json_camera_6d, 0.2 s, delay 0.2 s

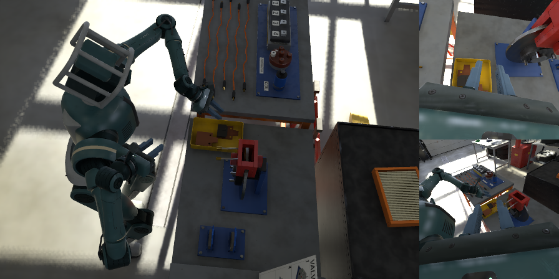R -172 19 1379, 52 -45 73, 84 44 -33, 30. L 42 -111 1874, 71 54 45, -27 80 -54, 28. Base. Camera 1742, 5 -54 -84
{"right": {"position": [-0.172, 0.019, 1.379], "rotation": [0.169, -0.780, -0.603, 0.837, 0.436, -0.329], "gripper": 0.030}, "left": {"position": [0.042, -0.111, 1.874], "rotation": [0.648, -0.262, -0.715, -0.268, 0.801, -0.536], "gripper": 0.028}, "base": [0.000, 0.000, 0.000]}

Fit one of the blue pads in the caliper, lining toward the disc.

{"right": {"position": [-0.172, 0.019, 1.380], "rotation": [0.170, -0.780, -0.602, 0.837, 0.437, -0.330], "gripper": 0.030}, "left": {"position": [0.039, -0.112, 1.868], "rotation": [0.633, -0.266, -0.727, -0.276, 0.800, -0.533], "gripper": 0.028}, "base": [0.000, 0.000, 0.000]}
